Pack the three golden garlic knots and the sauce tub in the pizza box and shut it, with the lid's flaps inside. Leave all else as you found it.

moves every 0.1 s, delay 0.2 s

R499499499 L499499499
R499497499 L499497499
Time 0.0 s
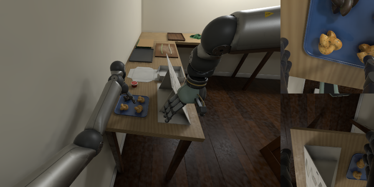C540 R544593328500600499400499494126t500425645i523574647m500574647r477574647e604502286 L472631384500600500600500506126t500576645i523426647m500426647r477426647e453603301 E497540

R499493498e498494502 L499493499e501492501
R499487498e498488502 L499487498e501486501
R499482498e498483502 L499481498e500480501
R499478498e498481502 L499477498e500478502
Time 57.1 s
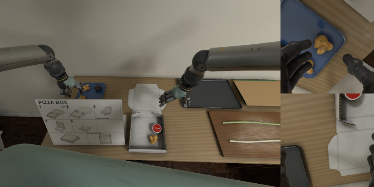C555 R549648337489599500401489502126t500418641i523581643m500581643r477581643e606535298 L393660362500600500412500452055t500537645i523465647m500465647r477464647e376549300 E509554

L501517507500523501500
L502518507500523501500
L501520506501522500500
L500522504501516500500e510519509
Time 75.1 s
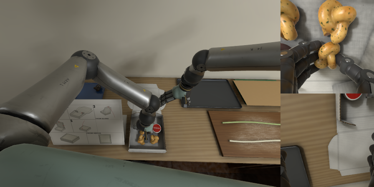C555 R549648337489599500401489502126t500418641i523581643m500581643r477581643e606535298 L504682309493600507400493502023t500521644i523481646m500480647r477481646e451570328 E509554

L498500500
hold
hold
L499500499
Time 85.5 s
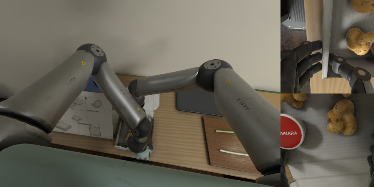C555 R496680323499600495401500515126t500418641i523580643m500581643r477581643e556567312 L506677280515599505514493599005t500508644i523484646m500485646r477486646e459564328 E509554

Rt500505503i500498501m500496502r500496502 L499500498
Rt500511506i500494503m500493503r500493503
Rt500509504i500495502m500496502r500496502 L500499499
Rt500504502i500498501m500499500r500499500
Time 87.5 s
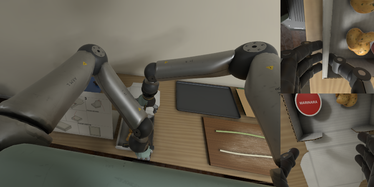C555 R507661333492600500402492516100t500441646i523558647m500558647r477558647e574553313 L507677280515599504514494599004t500507644i523485646m500486646r477487646e460564328 E509554

Rt500505500i500489500m500489500r500489500
R502499500t500505500i500489500m500489500r500489500 L501499499
R514498505502500503500t500507500i500489500m500488500r500488500 L506499499
R529498513504501506500t500508500i500488500m500488500r500488500 L512499500500501501500
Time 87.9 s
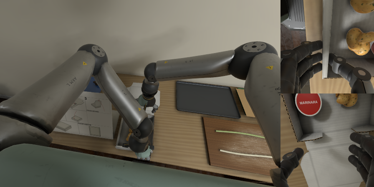C555 R507661333492600500402492516077t500449645i523544647m500543647r477543647e573553313 L507677280515599504514494599004t500507644i523485646m500486646r477487646e460564328 E509554

R541498519505501509500t500509500i500488500m500488500r500488500 L518499501
R548497523505501510500t500509500i500495500m500495500r500495500 L521499501501500500500
R548497523505501510500t500510500i500495500m500495500r500495500e549498478 L521499501
R546497523506501510500t500511500i500496500 L519499501
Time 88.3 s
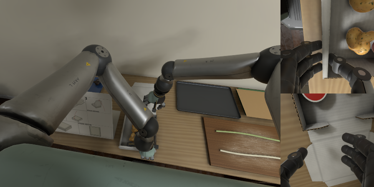C555 R522661341480598506404479517056t500457645i523532647m500531647r477531647e594553306 L514677280515599504514494599004t500507644i523484646m500486646r477487646e465565327 E509554

R544496524506501510500t500505500i500498500 L517499501
R544498523506501510500t500512497i500492498m500492498r500492498 L517498501
R545500524507501510500t500501500i500499500m500499500r500499500 L511495501500501497500
R545504523507501510500t500503500m500501500r500501500 L505491501500501494500
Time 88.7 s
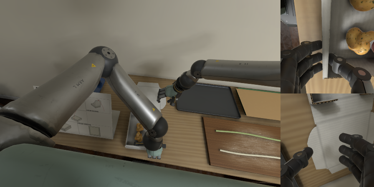C555 R542659352465593515408463516043t500466645i523528647m500527647r477527647e612554295 L522676281515599504514493599004t500507644i523484646m500486646r477487646e470565325 E509554

R537512519507502510500t500501501e518516481 L499490500500500493500
R528520515508503510500i500501500e512520485 L495490500500500493500
R522527510509503509500 L494489500500500493500
R517529507509504507500 L494490499500500493500e480493506
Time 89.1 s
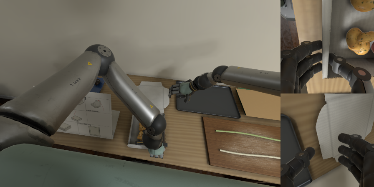C555 R557663361454585524414450514041t500469645i523528647m500527647r477527647e620558288 L523674282522597504514493599004t500507644i523485646m500486646r477487646e465564327 E509554

R510520503506503505500 L496493499500500495500e486495503
R503506500
hold
hold
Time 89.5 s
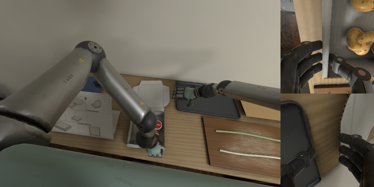C555 R564673364447578534420441512040t500470645i523528647m500528647r477528647e623568283 L522671282530595503513492599004t500507644i523485646m500486646r477487646e458562329 E509554

hold
Lt500479488i500515494
R498499499
R497499499 L498499499
L497499499
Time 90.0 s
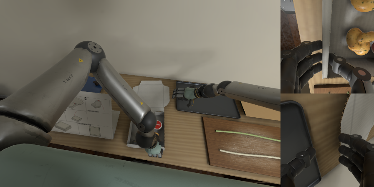C555 R564673364447578534420441512040t500470645i523528647m500528647r477528647e623568283 L522671282530595503513492599004t500507644i523485646m500486646r477487646e458562329 E509554

hold
hold
hold
R489501501500499500500
R478503502
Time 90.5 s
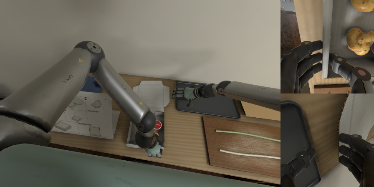C555 R563673364447578534420441512040t500470645i523528647m500528647r477528647e623568283 L521671282530595503513492599004t500508644i523485646m500486646r477487646e457562329 E509554

R473505503500498500500
R474504503
R475503503500499499500
R477504502500498499500
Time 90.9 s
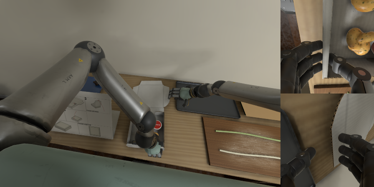C555 R556675365447578533420441510040t500470645i523528647m500528647r477528647e619570286 L521671282530595503513492599004t500508644i523485646m500486646r477487646e457562329 E509554

R485503500
R494500499
L500499499501500500500
hold
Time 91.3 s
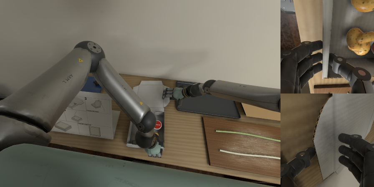C555 R547677366446578532419441508040t500470645i523528647m500528647r477528647e615573290 L522671282530595503513492599004t500508644i523485646m500486646r477487646e458562329 E509554

L499499499
hold
hold
Rt500504500i500497500m500497500r500497500
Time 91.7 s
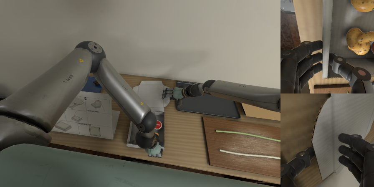C555 R547677366446578532420441508040t500470645i523528647m500528647r477528647e615573290 L522671282529595504513492599004t500508644i523485646m500486646r477487646e458562329 E509554

Rt500505500i500495500m500495500r500495500
Rt500505500
Rt500505500i500495500m500495500r500495500
Rt500505500i500495500m500495500r500495500
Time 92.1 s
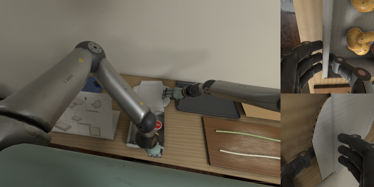C555 R547677366446578532419441508034t500474645i523525647m500525647r477525647e615573290 L522671282529595504513492599004t500508644i523485646m500486646r477487646e458562329 E509554

Rt500505500i500495500m500495500r500495500
Rt500505500i500495500m500495500r500495500
Rt500505500i500495500m500495500r500495500
Rt500505500i500495500m500495500r500495500
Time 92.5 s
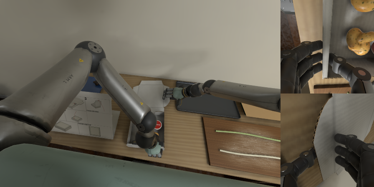C555 R547677366446578532419441508023t500478645i523519647m500519647r477519647e615573290 L522671282530595504513492599004t500508644i523485646m500486646r477487646e458562329 E509554

Rt500500499i500500499m500495500r500495500
Rt500499500m500495500r500495500
Rm500495500r500495500
Rm500495500r500495500
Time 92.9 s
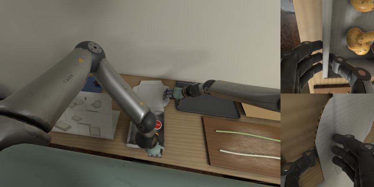C555 R547677366446578532420441508016t500481645i523518647m500515647r477515647e615573290 L522671282530595504513492599004t500508644i523485646m500486646r477487646e458562329 E509554

Ri500501501m500499500r500495500
Rr500495500
Rt500502499m500498499r500500499
Rt500511496i500495499m500493498r500496498
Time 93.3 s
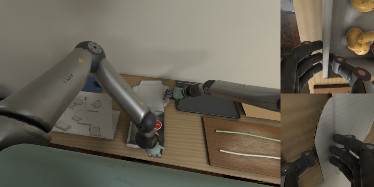C555 R547677366446578532420441508014t500479645i523519646m500511647r477508647e615573290 L522671282530595504513492599004t500508644i523485646m500486646r477487646e458562329 E509554

Rt500521491i500490496m500488495r500492495
Rt500526488i500487495m500484493r500488495
Rt500521490m500483492r500490495
R499499497503500499500i500491497m500483492r500487494 L500500499
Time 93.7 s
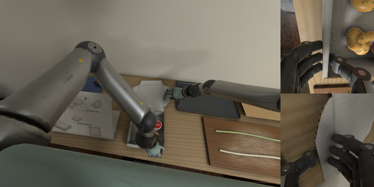C555 R547677366446578532420441508006t500486643i523514645m500510647r477505645e615573290 L522671282530595504513492599004t500508644i523485646m500486646r477487646e458562329 E509554

R500498495509500498500m500482492 L501503499501500503500
R500497493512501497500t500518491e511501489 L502506499501500505500
R500496492513501497500m500484493e510501490 L504507499500500506500
R499495492514500497500 L503508500500500506500
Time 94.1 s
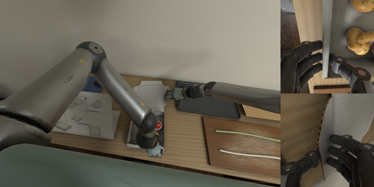C555 R548676366446576537419441505003t500488643i523512645m500508646r477504645e617573287 L522672282528596504513492599004t500508644i523485646m500486646r477487646e460563328 E509554

R499496492514500497500 L502509501501500506500
R498497492513500497500 L501508501501500506500
R498496492514500497500 L501505501501500505500
R498496493511500498500 L500503500
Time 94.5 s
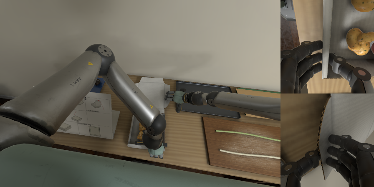C555 R548674364450568554417445492002t500488643i523511644m500507646r477503644e622575281 L523676282518598504515494599004t500507644i523485646m500486646r477487646e469564326 E509554

hold
R498499498501500499500 L499500501
hold
hold
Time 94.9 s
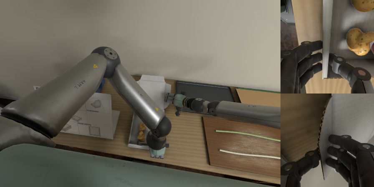C555 R548673362451561562416447486002t500488643i523511644m500507646r477502644e624577278 L523677282515599504515494599004t500507644i523485646m500486646r477487646e470565325 E509554

Lt500489495i500508497m500506498r500507497
Lt500501500i500501500m500501500r500501500
Li500499500m500499500r500499500
hold
Lt500500499i500499500m500499500r500499500
Lt500501500
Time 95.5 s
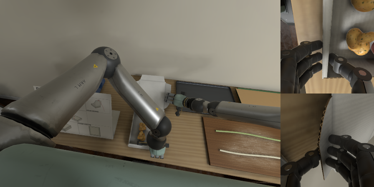C555 R548673362451561562416447485002t500488643i523511644m500507646r477502644e624577278 L524677282515599504515494599008t500509644i523483647m500484646r477485646e470565325 E509554

Rt500519491m500484492 Lt500505500i500496500m500496500r500496500
Lt500514501i500491500m500490500r500491500
Lt500516501i500486500m500485500r500486500
Lt500516501i500487500m500486500r500485500
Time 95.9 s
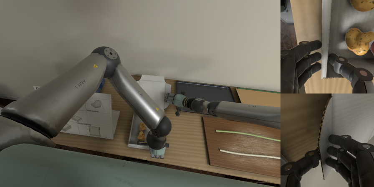C555 R548673362451561562416447485002t500487643i523511644m500507646r477502644e624577278 L524677282515599504515494599013t500511644i523480647m500481646r477482646e470565325 E509554

Lt500511500i500494500m500493500r500492500
Ri500491497r500492497 Li500499500m500499500r500499500
Li500502500m500502500r500503500
Li500503500m500503500
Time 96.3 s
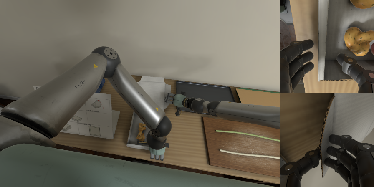C555 R548673362451562561416447486001t500488643i523511644m500506646r477500643e624577278 L524677282515599504515493599042t500528645i523468647m500468646r477468647e470565325 E509554

L499496499i500503500m500503500r500502500
L499488499m500503500
L499476502500499500500r500501500
L498462505500498500500
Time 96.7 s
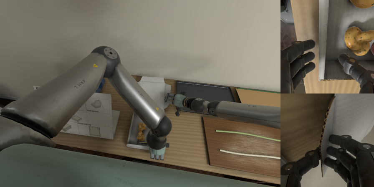C555 R548673362451562561416447486000t500487643i523511645m500506646r477499644e624577278 L524676282515599504515494599041t500530645i523471647m500471646r477471647e470564325 E509554

L495460519499492499500e480468508
L488471539497482498500e460473512
L483480556496473497500
L480487563495470497500
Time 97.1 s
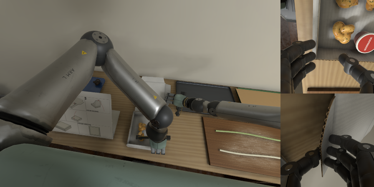C555 R548673362451561562416447486000t500487643i523511645m500506646r477499644e624577278 L522661289515599505506494600040t500530645i523471647m500472646r477472647e466554328 E509554

L480490564495469497500
L479491563495469496500
L478493560495470495500e456499498
L476495559494471494500e457501495
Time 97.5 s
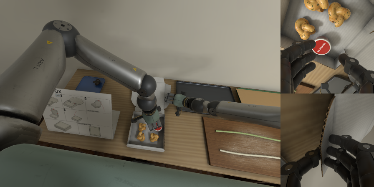C555 R548673362451562561416447486000t500487643i523511645m500506646r477499644e624577278 L515656316517598505460503592040t500530645i523471647m500472646r477472647e443549331 E509554

L473497559492472493500e458505494
L470498559491472491500e459509492
L470499557491473490500e467511492
L469501556491474489500e471514490
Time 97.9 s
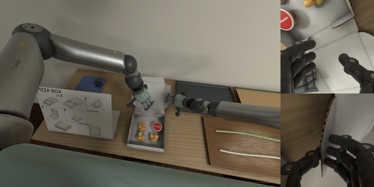C555 R548673362451561562416447486000t500487643i523511645m500505646r477499644e624577278 L503654346526596503423519561040t500530645i523472647m500472646r477472647e419550328 E509554

L468503555492475488500e476516491
L467508551495477487500e478519490
L467515542500483484500
L470524525508493483500
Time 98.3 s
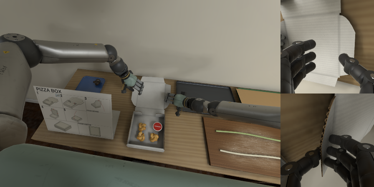C555 R548673362451562561416447486000t500487643i523511645m500505646r477499644e624577277 L492655368540592503412537529040t500530645i523472647m500472646r477472647e410554325 E509554

L473531511515500483500
L475535504519504483500
L481527500517504487500
L491514498
